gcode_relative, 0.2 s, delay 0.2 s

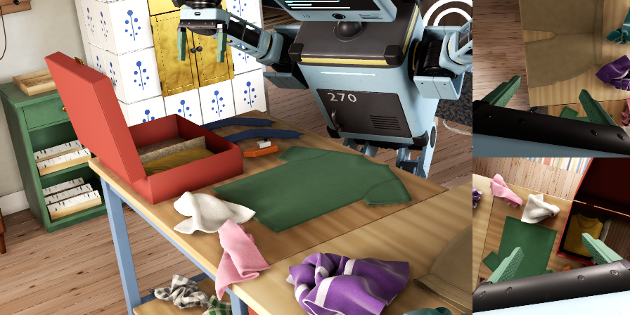R 605 -223 375, 31 0 -95, 0 -100 0, 110. L 554 555 399, 17 18 -97, 71 -71 -1, 110. Base. Camera 2018 778 791, -77 -51 -38, -51 85 -11

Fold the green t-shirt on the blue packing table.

M100 (base) 19.0 1.6 1.6
